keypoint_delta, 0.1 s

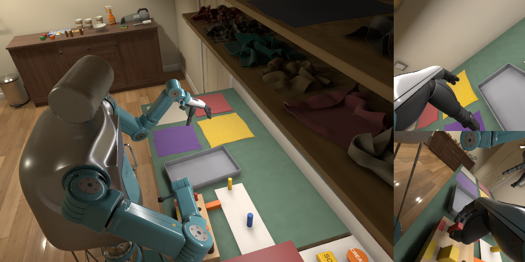R -122 960 793, 0 100 5, -8 -5 100, 23, tips 15 28 125, 21 66 125, 4 66 125. L -37 790 1132, 0 100 -1, -89 0 -45, 96, tips 15 12 123, 21 -106 124, 4 -106 125. Base. Camera 1033, -4 60 80, 100 6 0

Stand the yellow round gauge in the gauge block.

R500494500500500496500500504t500500500i500499500m500501500 L500500500
